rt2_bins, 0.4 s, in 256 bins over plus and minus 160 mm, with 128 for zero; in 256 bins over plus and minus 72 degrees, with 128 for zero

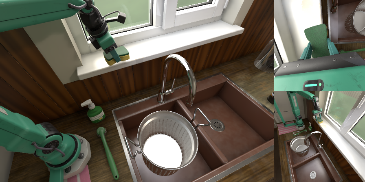R 322 197 485, 29 18 -94, 11 -98 -15, 48. Camera 256 -275 787, 19 63 -76, 93 -36 -6

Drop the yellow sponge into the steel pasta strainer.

0 142 53 116 128 127 104 150
